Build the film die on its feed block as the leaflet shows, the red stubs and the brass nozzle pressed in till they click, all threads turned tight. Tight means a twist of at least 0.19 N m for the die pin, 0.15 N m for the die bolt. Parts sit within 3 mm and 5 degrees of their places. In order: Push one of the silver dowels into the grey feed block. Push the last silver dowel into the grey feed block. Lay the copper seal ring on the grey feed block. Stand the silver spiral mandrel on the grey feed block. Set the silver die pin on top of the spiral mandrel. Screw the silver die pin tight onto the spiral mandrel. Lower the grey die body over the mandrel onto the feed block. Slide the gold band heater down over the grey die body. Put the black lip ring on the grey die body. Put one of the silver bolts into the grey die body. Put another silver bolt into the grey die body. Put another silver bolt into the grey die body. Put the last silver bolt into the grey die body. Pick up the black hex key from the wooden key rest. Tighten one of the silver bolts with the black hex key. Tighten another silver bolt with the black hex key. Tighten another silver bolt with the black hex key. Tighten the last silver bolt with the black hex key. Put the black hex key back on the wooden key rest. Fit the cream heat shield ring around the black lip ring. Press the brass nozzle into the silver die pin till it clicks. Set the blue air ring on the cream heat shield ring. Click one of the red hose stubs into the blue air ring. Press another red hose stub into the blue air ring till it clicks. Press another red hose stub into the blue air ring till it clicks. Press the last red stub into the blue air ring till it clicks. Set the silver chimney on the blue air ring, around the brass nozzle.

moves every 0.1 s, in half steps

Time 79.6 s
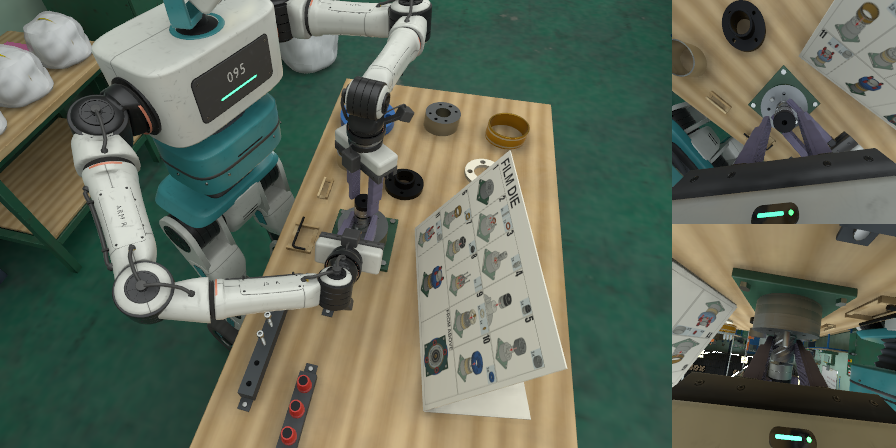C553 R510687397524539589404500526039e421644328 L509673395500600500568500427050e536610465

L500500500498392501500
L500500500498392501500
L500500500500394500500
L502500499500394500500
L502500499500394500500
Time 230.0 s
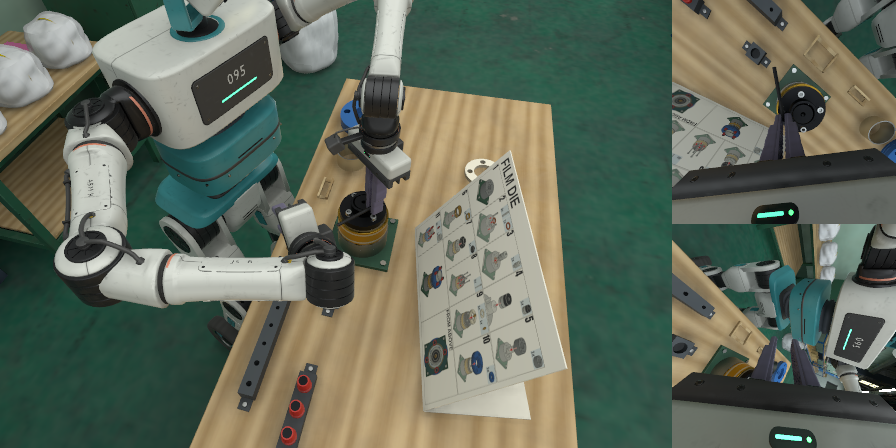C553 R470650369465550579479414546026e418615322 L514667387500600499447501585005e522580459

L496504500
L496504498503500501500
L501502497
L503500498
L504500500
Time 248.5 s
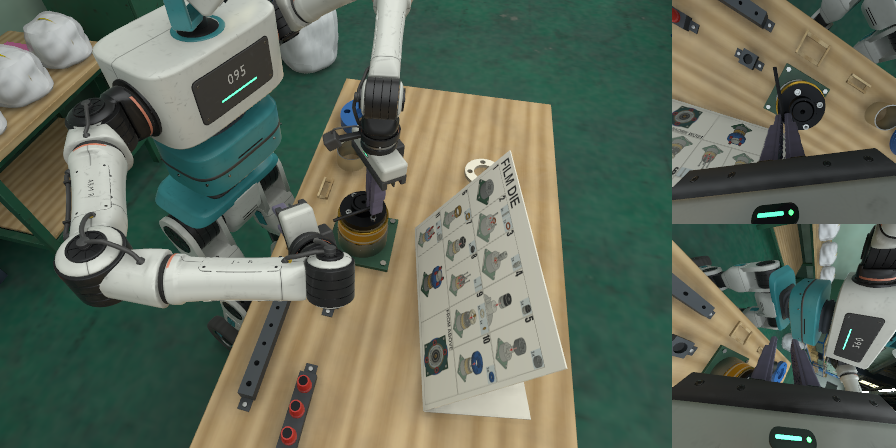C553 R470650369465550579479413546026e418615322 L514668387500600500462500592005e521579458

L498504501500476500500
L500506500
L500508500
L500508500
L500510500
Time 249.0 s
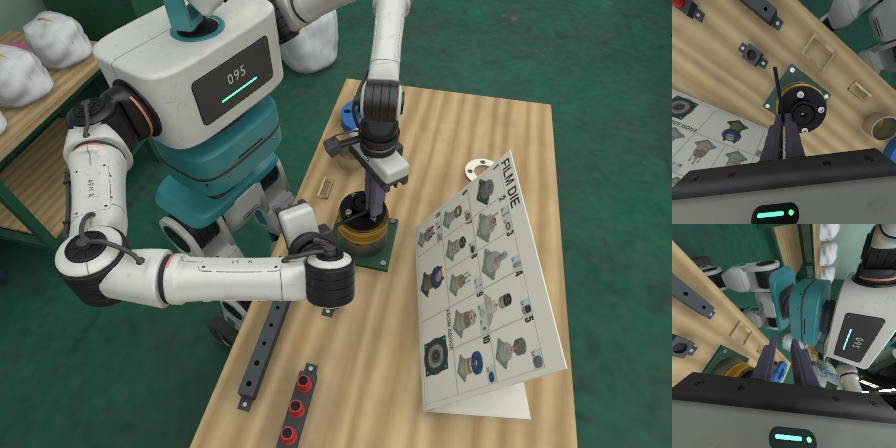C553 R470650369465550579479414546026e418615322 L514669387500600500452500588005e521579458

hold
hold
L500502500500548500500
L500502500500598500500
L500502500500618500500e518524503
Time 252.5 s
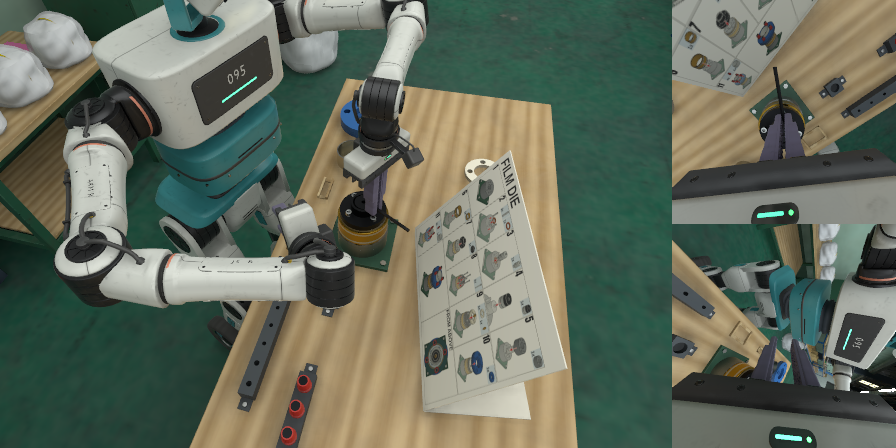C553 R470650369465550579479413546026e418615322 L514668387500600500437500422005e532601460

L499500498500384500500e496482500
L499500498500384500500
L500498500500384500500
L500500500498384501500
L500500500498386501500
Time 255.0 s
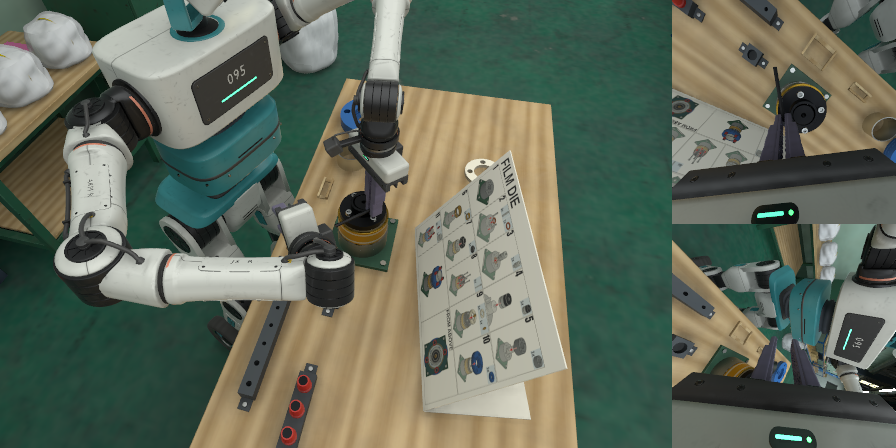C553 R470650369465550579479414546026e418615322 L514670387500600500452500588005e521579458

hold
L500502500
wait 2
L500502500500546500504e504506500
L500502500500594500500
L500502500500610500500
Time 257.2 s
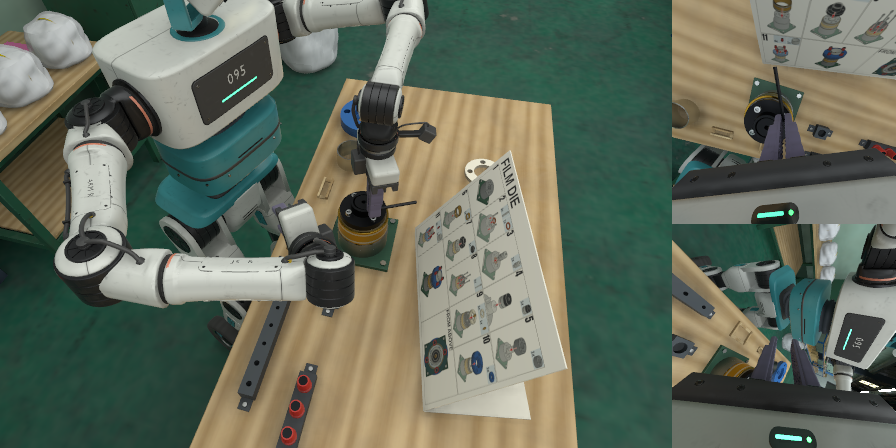C553 R470650369465550579479414546026e418615322 L514670386500600500507500400005e531598460

L497502499501610502500
L497502499501606502500
L497502499501588502500e502508499
L497502499498568501500
L498500501500560500500
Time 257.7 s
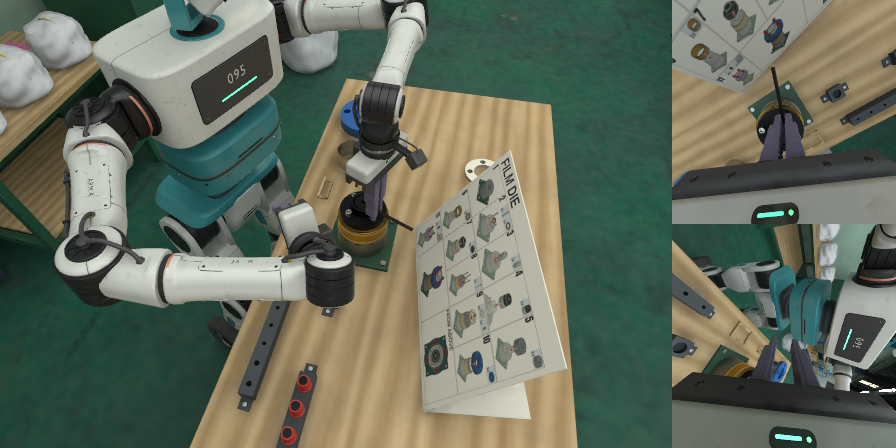C553 R470650369465550579479414546026e418615322 L514670387500600499432500426006e532601460

L498500501500558500504
L497500499502558499500
L497500499502556499504
L497500499500536500504
L496500498500516500504
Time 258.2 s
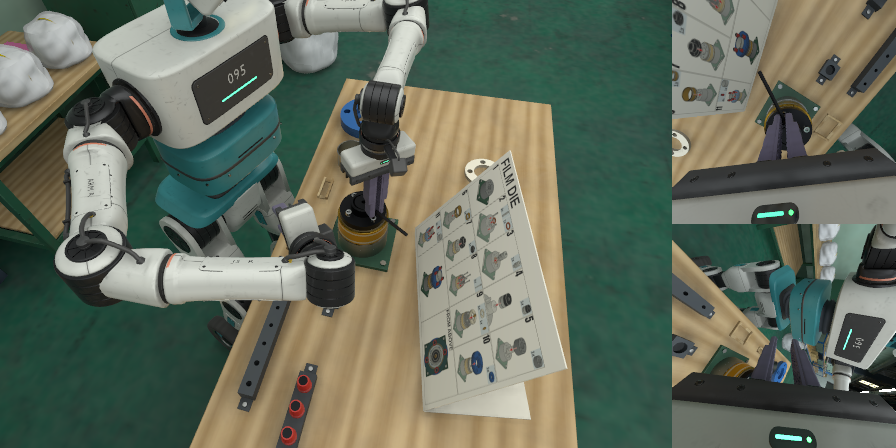C553 R470650369465550579479414546026e418615322 L514670387500600500409500459008e532603460

L496500498500506500504
hold
hold
hold
L496500498502474499490
L496500498500452500500
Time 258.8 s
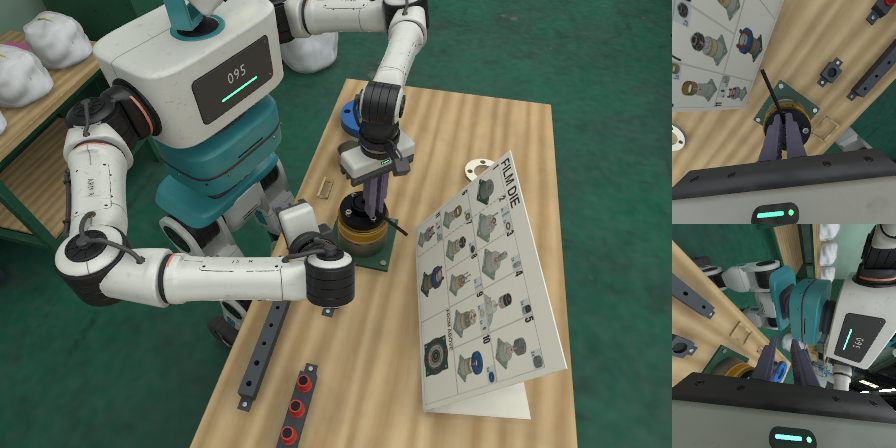C553 R470650369465550579479414546026e418615322 L514670387500600500415500448007e532603460

L498498497500460500500
L500494496500478500500
L501490497500484500500
L501488497499484498500
L501488497499482498500
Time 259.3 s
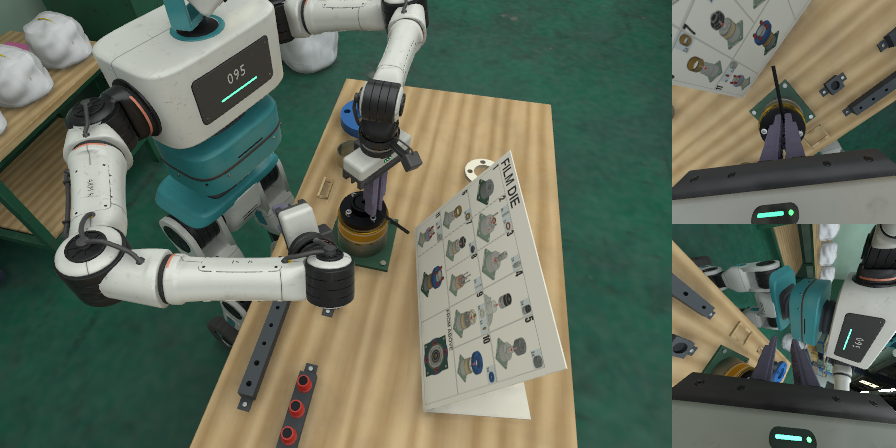C553 R470650369465550579479413546026e418615322 L514669387500600501426500432005e532602459

L502496499499480498500e497490499
L500500500500482500500
L500500500500484500500
L500500500500490500500
hold
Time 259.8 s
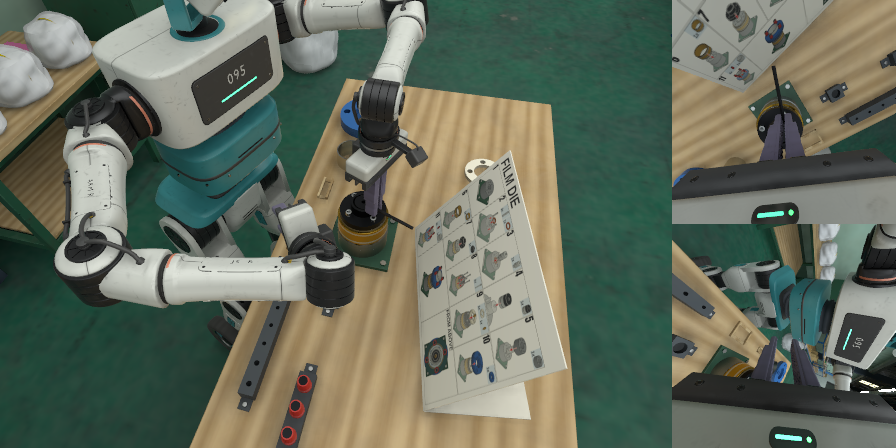C553 R470650369465550579479413546026e418615322 L514668386500600500437500422005e531600459

hold
L500480500
L498460501
L493456504500496500500
L487462505500490500500
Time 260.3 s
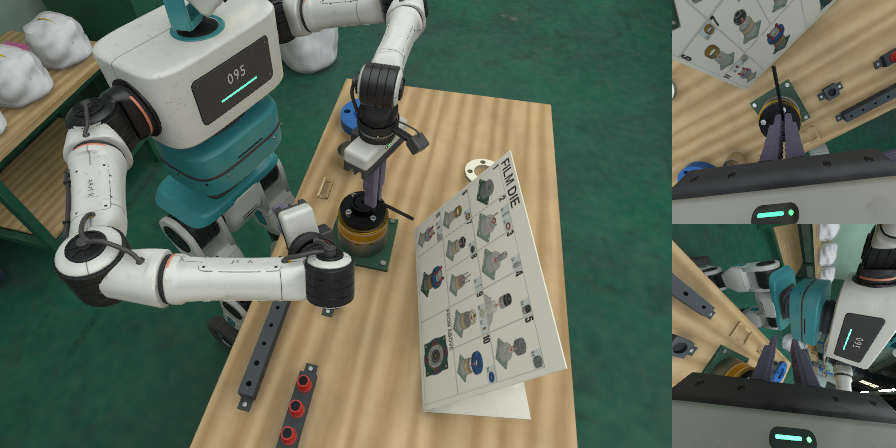C553 R470650369465550579479413546026e418615322 L513662387500600500438500421005e531597460

L478474506500480500500
L468484510500470500500
L463490513500466500500
L461496512500466500500e494482501
L465506512501468502500e495486499
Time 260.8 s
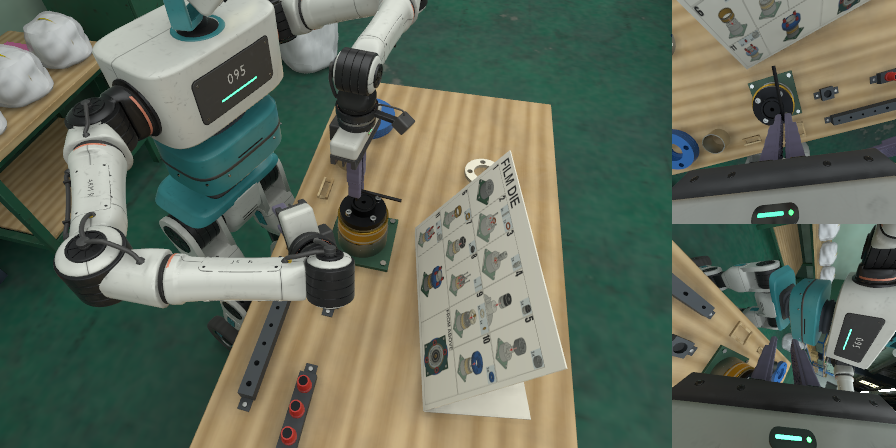C553 R470650369465550579479413546026e418615322 L504658390501600500464500407005e529593460

L472516508501474502500
L484532505500484500500
L494544501500488500500
L498530501500458500500
L500510500500420500500
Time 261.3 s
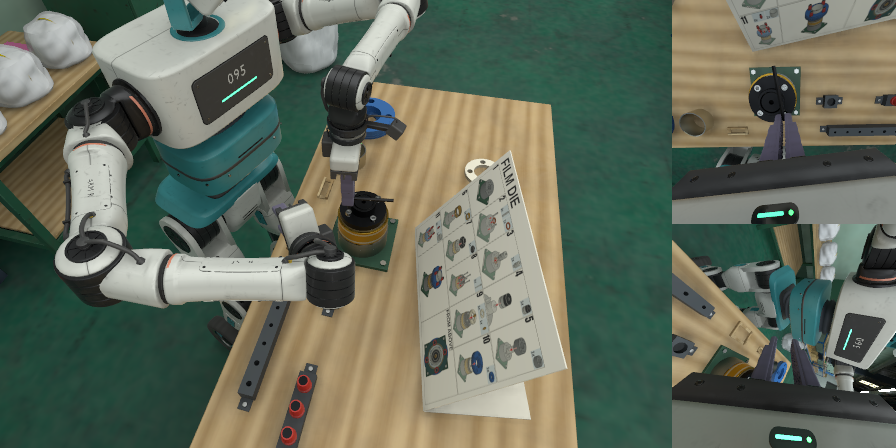C553 R470650369465550579479413546026e418615322 L501665391500600500494500400005e530594460

L500500500500402500500
L500500500500400500500e493478504
L500500500498400501500
L500498500499398498500
L501498502500398500500
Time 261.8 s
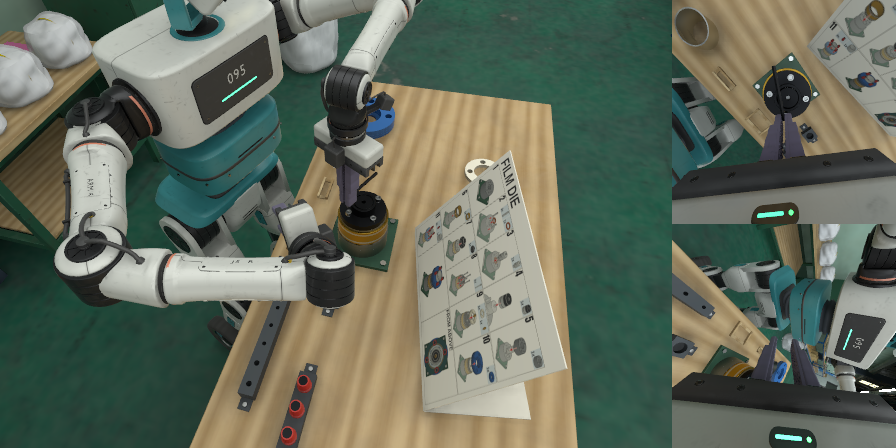C553 R470650369465550579479413546026e418615322 L501665391500600500578500437005e528589460

L502498499500400500500e488474503
L502500499500400500500
L499500498500398500500
L498500501500398500500
L500500500500400500500
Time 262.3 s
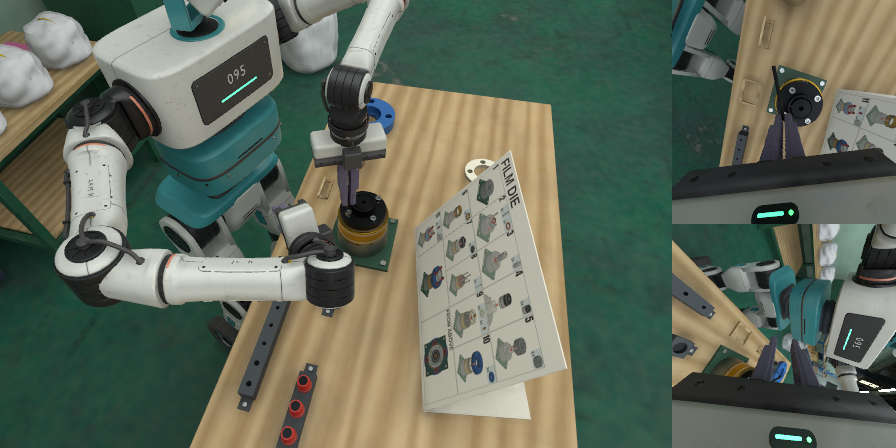C553 R470650369465550579479413546026e418615322 L501665391500600500596500527005e525583460

L500500500500400500500e481470500
L500500500500398500500
L500498500500398500500
L500500500500400500500
L500500500500400500500
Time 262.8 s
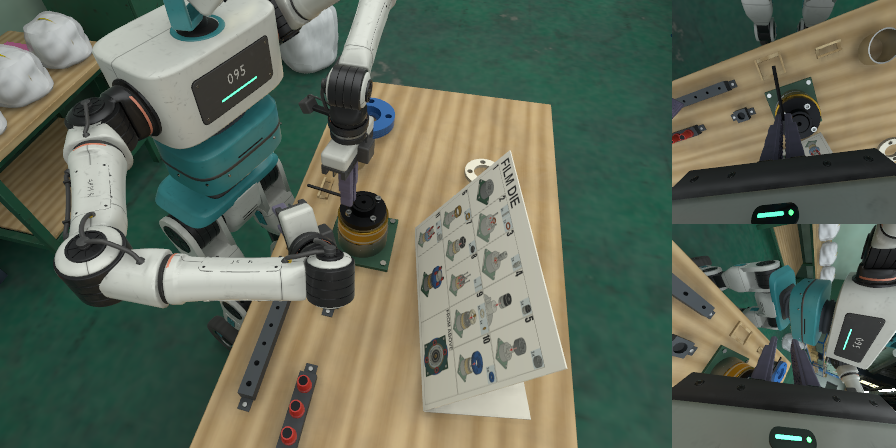C553 R470650369465550579479413546026e418615322 L501665391500600500535501594005e520576460

L500500500500398500500
L500500500502398499500
L500500500502400499500e465468493
L500498500500408500500
L500498500500420500500
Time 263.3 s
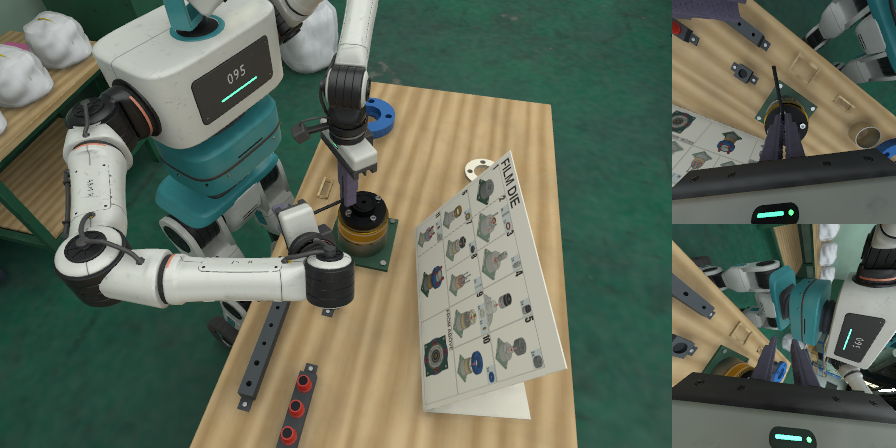C553 R469650369465550579479413546026e418615322 L501665391500600500447500585005e512568459

L500500500500444500500
L500500500500468500500
hold
hold
L500500500500500500500
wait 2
L503506501
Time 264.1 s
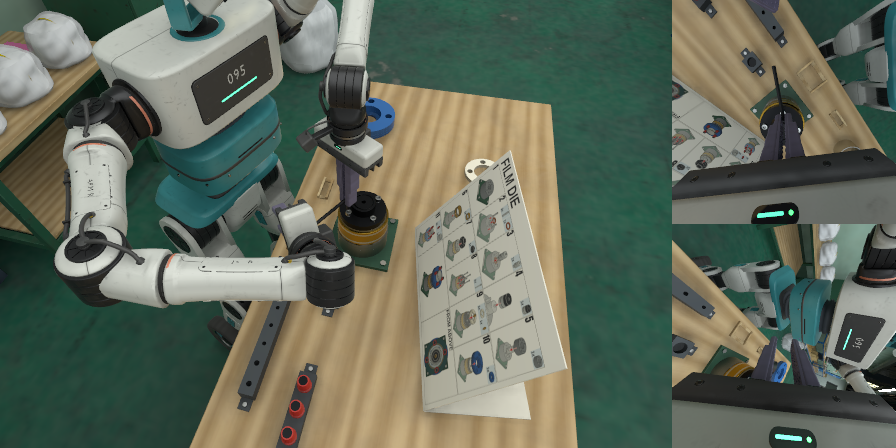C553 R470650369465550579479413546026e418615322 L501665391500600500430500572005e509566458

L504512500
L503514501
L500512500
L500506500
L501504502
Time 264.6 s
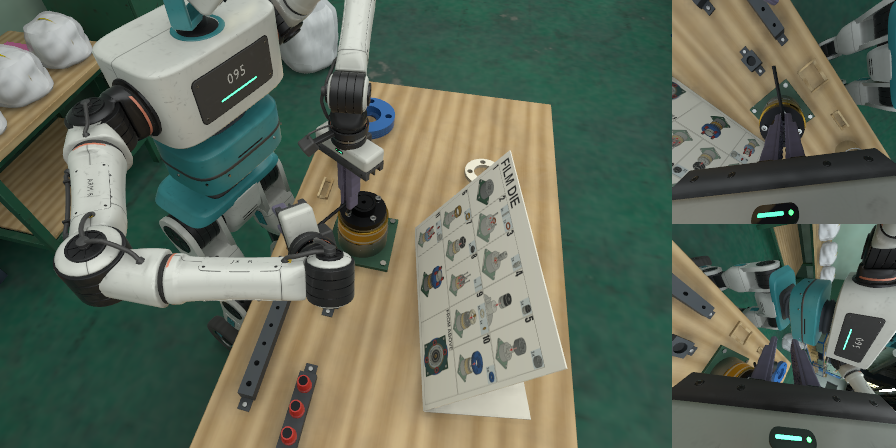C553 R469650369465550579479414546026e418615322 L502668391501600500430500572005e509567458

L499504503
L497504502
L497504499
L498504497
L500504496
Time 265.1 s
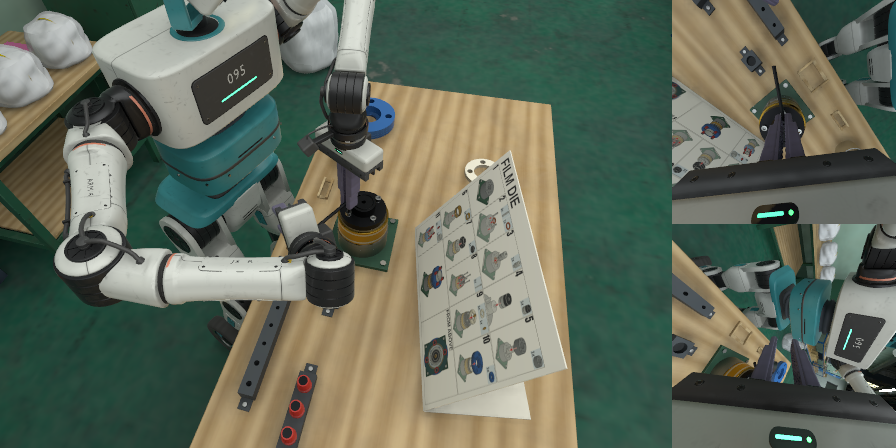C553 R470650369465550579479414546026e418615322 L501668390501600500430500572005e509567457

L503504498
L503500501
L504500502
L501504502500500500500
L500508500
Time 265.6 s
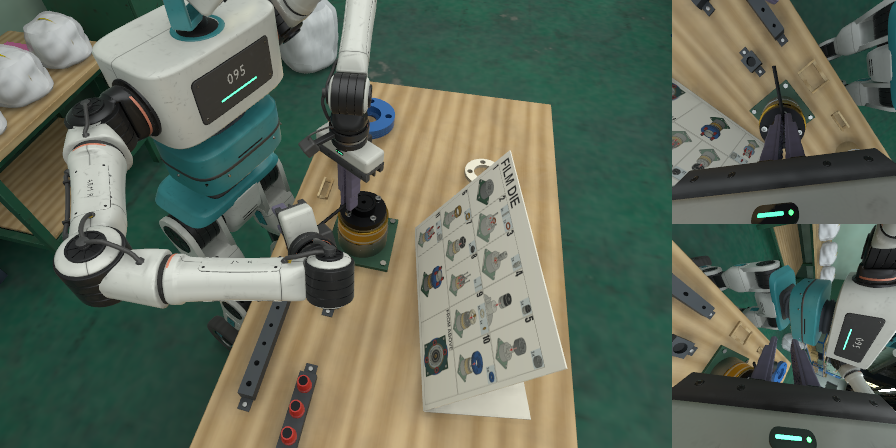C553 R469650369465550579479413546026e418615322 L501668390500600500431500572005e510567457

hold
hold
L502504499500548500500
L502502499500598500500
L501502497500618500500
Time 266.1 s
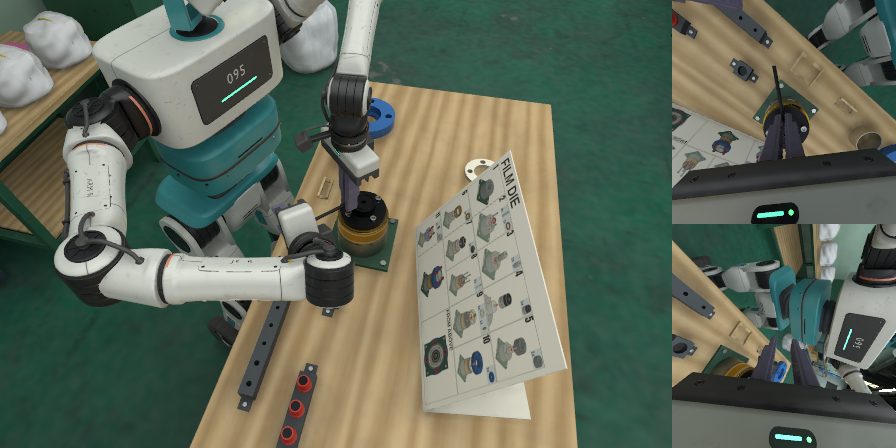C553 R469650369465550579479414546026e418615322 L502669390500600500459500591005e513570458

L501502497500618500500
L501502497498618501500
L501502497499618503500
L500502496498618501500e522530501
L500502496500618500500
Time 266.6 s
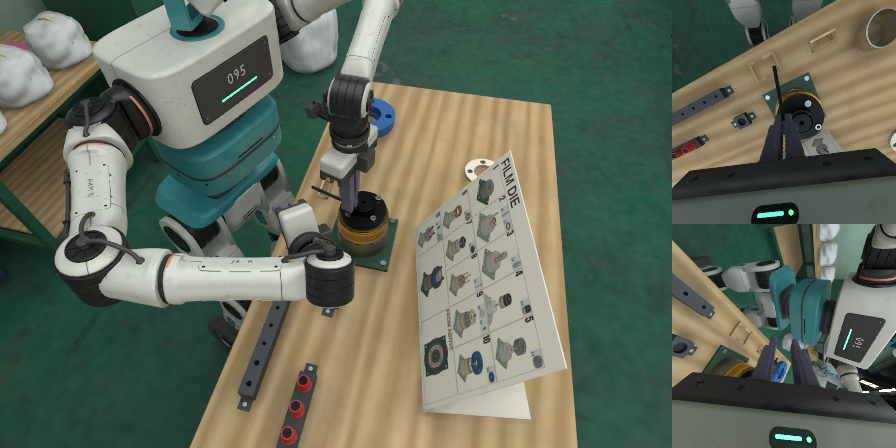C553 R470650369465550579479414546026e418615322 L502669390500600501563500578005e521579459

L498502497500618500500
L498502497498618501500
L498502497498618501500
L498502497499618503500e515526502
L496502498499618503500
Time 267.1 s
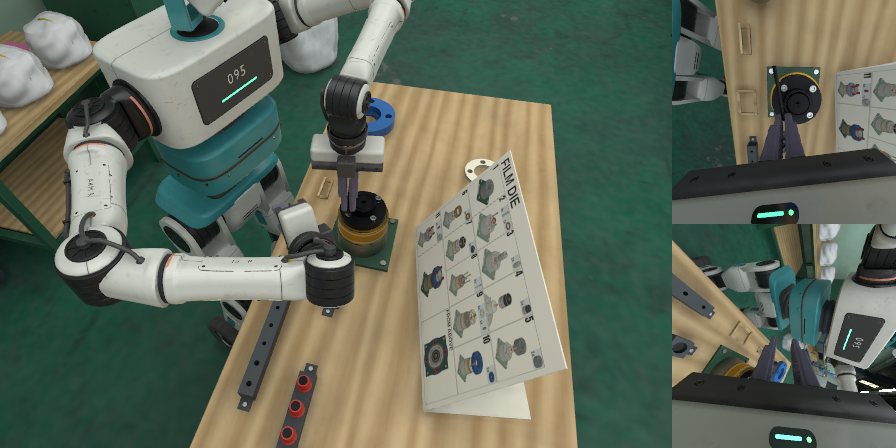C553 R470650369465550579479414546026e418615322 L501669390501600501598500479005e525587458

L497502499498618501500
L497502499498618501500
L497502499500618500500e509520499
L497502499500618500500
L497502499501618502500
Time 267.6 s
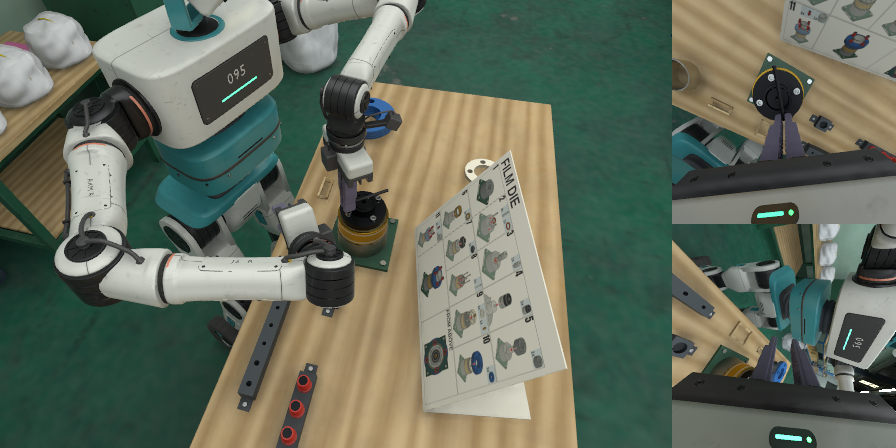C553 R470650369465550579479414546026e418615322 L501669390501600500536500407005e529593459

L498502501501618502500
L498502501498618501500
L498502501498620501500e507516503
L500502500501618502500
L500502500500618500500
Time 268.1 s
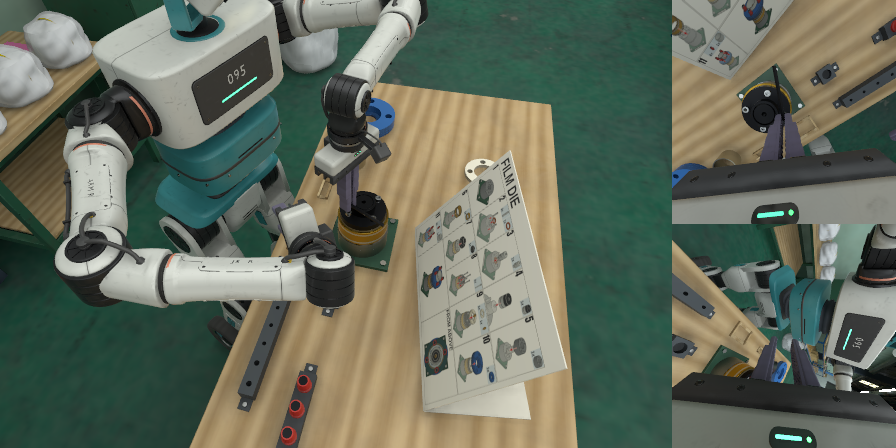C553 R470650369465550579479414546026e418615322 L501669390500600500433500426005e531599459

L500502500500618500500
L500502500500618500500
L502502499500610500500e503508501
L500498500500564500500
L500494500500516500500
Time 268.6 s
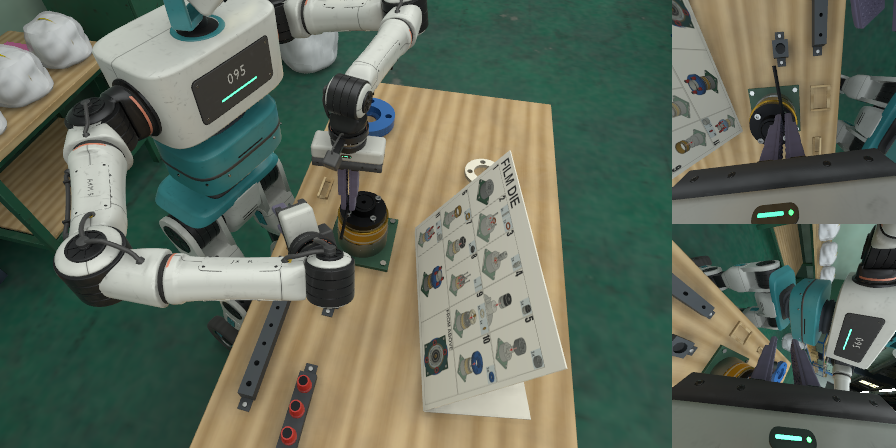C553 R470650369465550579479414546026e418615322 L501669390500600500402500521005e532602459

L500490500500496500500
L500488500500484500500
L498492501500446500500
L497498499500406500500
L499500498500388500500
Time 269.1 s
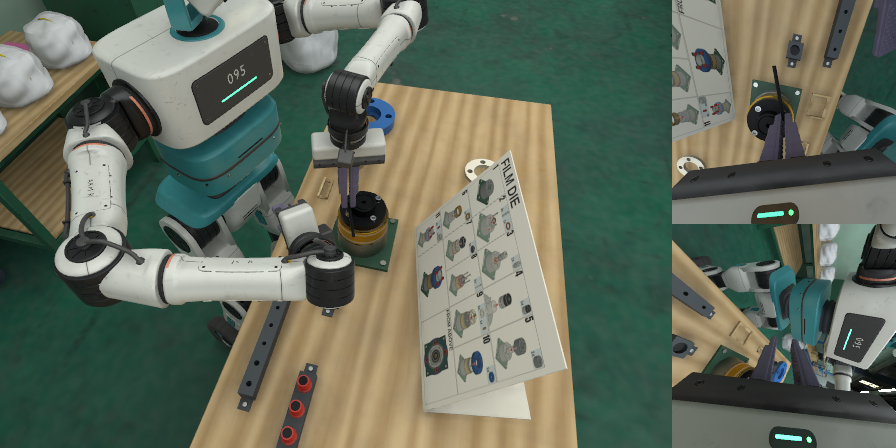C553 R470650369465550579479413546026e418615322 L501667391500600500400500493005e531600459

L499500498500386500500
L497500499500384500500
L497500499500384500500e493478500
L498498497500384500500
L500498496500384500500
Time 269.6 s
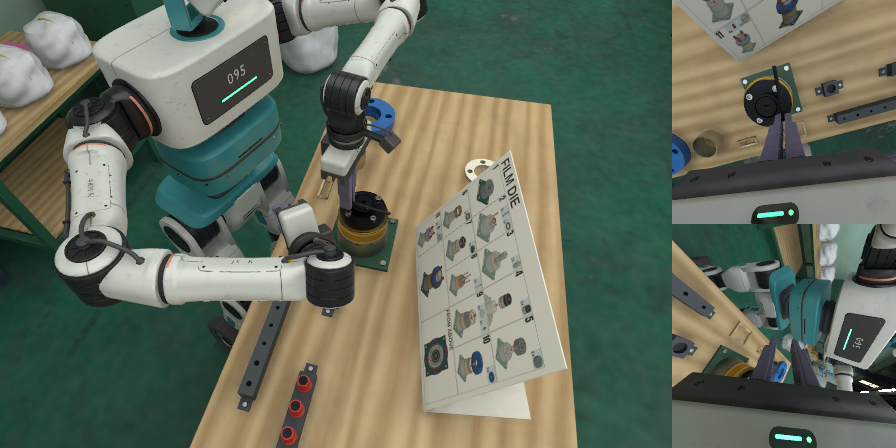C553 R470650369465550579479413546026e418615322 L500667390500600500469500405005e529595459

L501500497500384500500e492478502
L502500499499384498500
L502500499499384498500
L502500499500384500500
L501500497498384501500e489474502
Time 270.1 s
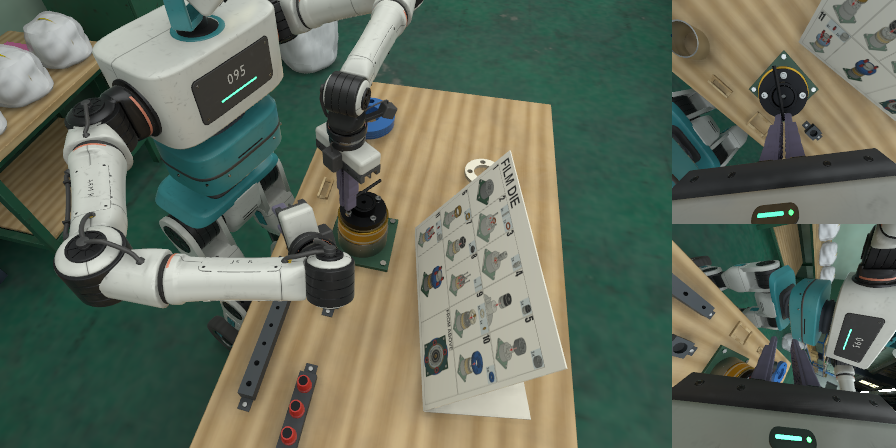C553 R470650369465550579479413546026e418615322 L501667389500600500570500429005e527590459

L502500499500384500500
L500500500500386500500
L503500501500386500500
L503500501500384500500e482468501
L503500501500384500500
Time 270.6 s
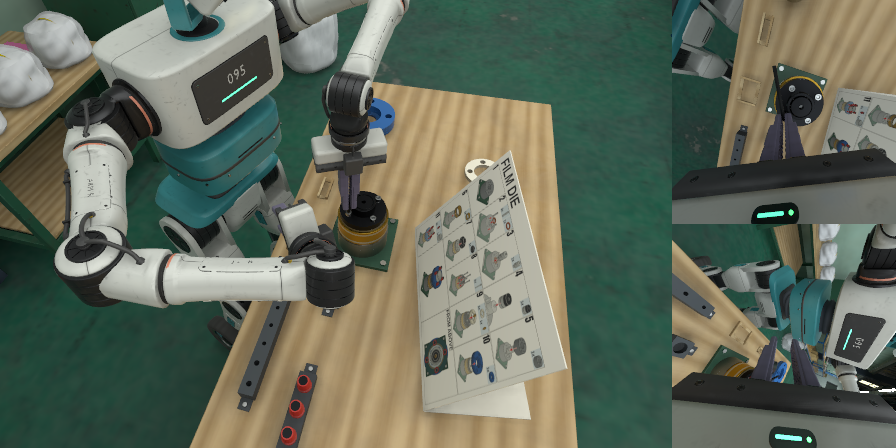C553 R470650369465550579479413546026e418615322 L501667389500600500596500529005e523582459

L501498502500384500500
L501500502500384500500
L502500503502384499500
L501500502502384499500e470466497
L499500503500384500500
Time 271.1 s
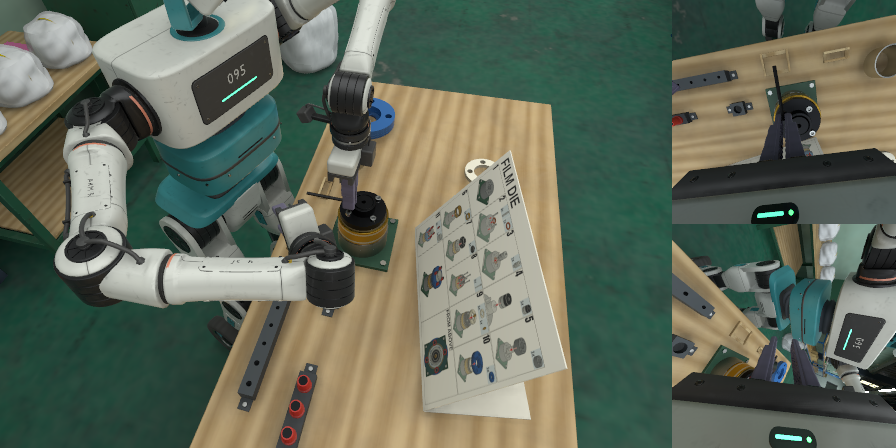C553 R470650369465550579479413546026e418615322 L502667390500600500519500598005e517574459

L499500503500392500500
L499500503500434500500
L500502500500476500500
L500506500
L500508500
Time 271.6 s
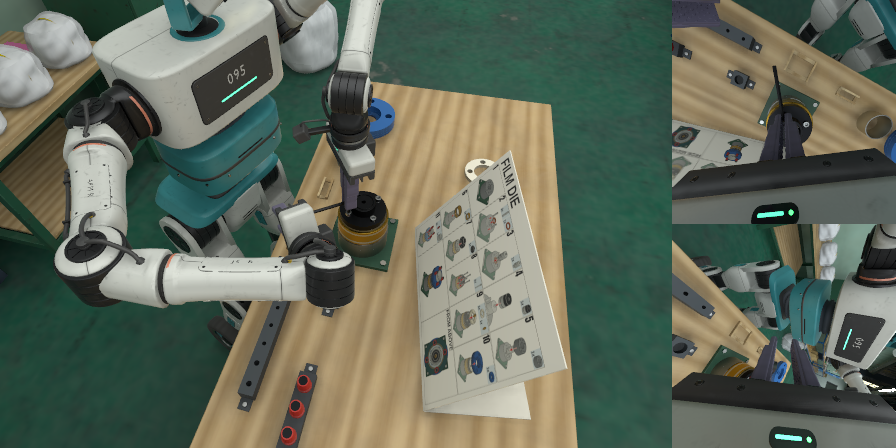C553 R470650369465550579479413546026e418615322 L502668390500600500467500594005e513570458

L500508500
L500508500
L500506500
hold
hold
L502502499500550500500
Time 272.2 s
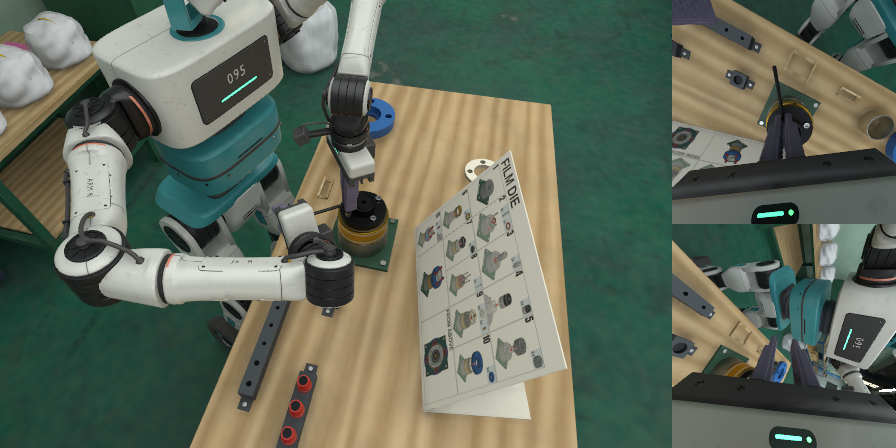C553 R469650369465550579479414546026e418615322 L502669390500600500467500595005e513570458

L501502497500598500500
L501502497500616500500
L501502497500618500500e525530503
L501502497500618500500
L498502497498618501500
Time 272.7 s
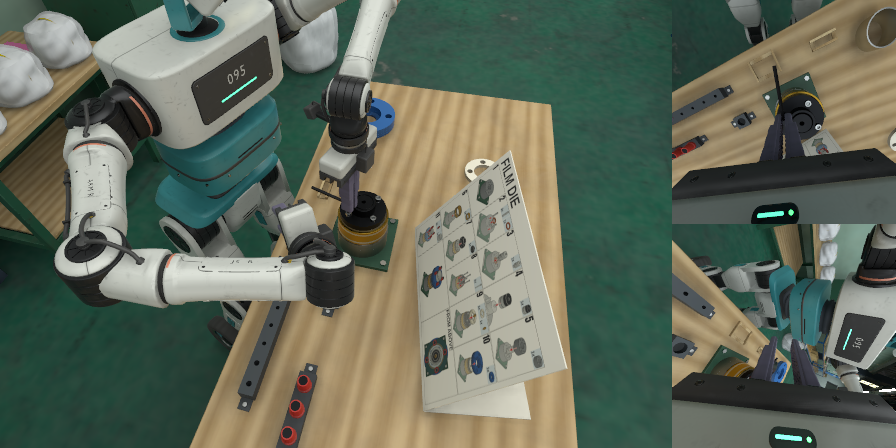C553 R469650369465550579479414546026e418615322 L502669390501600501563499578005e520578458

L498502497498620501500
L498502497499618503500
L498502497501618502500e516526500
L496502498498618501500
L497502499498618501500
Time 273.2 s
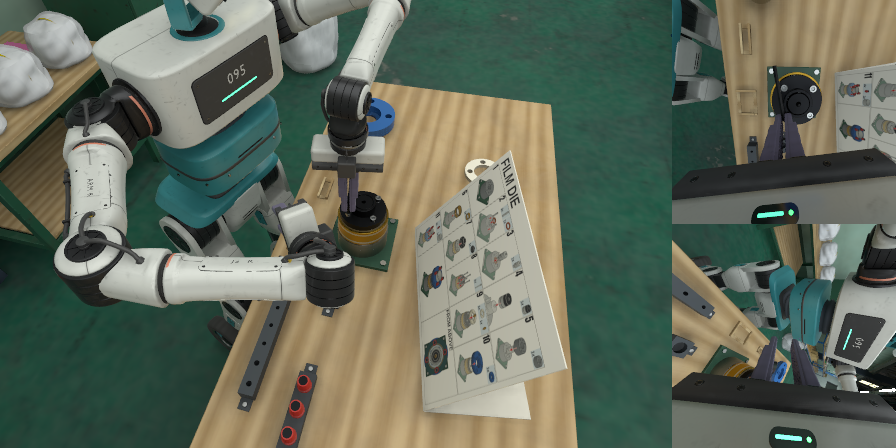C553 R470650369465550579479414546026e418615322 L501669390501600501598500479005e525586459

L497502499498618501500
L497502499501618502500
L497502499501618502500e509522499
L497502499500618500500
L498502501498618501500
